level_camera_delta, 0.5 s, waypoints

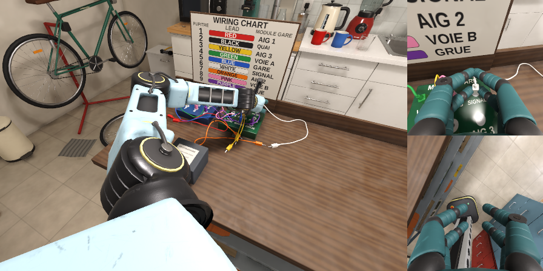R 429 339 -205, 0 100 0, 18 0 -98, 25, tips 19 -20 131, 19 20 131, -19 20 131, -19 -20 131. L 240 457 677, 51 54 67, 80 0 -60, 0, tips 18 2 131, 19 -7 132, -19 -10 130, -19 12 130. Base. Head 66 44. Camera 534, 0 69 72, 100 0 0

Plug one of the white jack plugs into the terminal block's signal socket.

R500500500500500500499t500500500i500501500m500500500r500500500 L501512499499500501500t500474483i500537472m500534476r500466478 B500500500 E499500
